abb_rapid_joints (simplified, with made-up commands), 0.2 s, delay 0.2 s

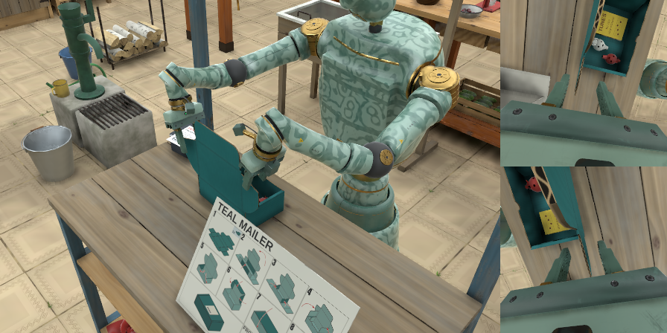R joints 78 21 -40 59 115 -132 -17, 625 -189 181, 1 32 -95, 100 4 2, 48. L joints 79 12 -39 65 116 -137 5, 605 94 216, 1 -33 -95, -100 -6 1, 48. Torso joints 309. Base. Camera 1201 858 1001, -48 -63 -61, -79 61 -1
T_ROB_R: MoveAbsJ [78.0,20.5,-39.8,59.4,114.5,-132.0,-17.1], v10, fine, tool0;
T_ROB_R: g_MoveTo 47.6;
T_ROB_L: MoveAbsJ [79.3,11.6,-39.1,65.1,116.1,-137.3,5.4], v10, fine, tool0;
T_ROB_L: g_MoveTo 47.7;
Set_torso [308.7];
Set_base [0.0,0.0,0.0];

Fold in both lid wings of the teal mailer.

T_ROB_R: MoveAbsJ [78.0,20.6,-39.8,59.4,114.6,-132.0,-17.0], v10, fine, tool0;
T_ROB_L: MoveAbsJ [75.7,9.6,-38.1,64.4,108.9,-133.0,0.3], v80, fine, tool0;
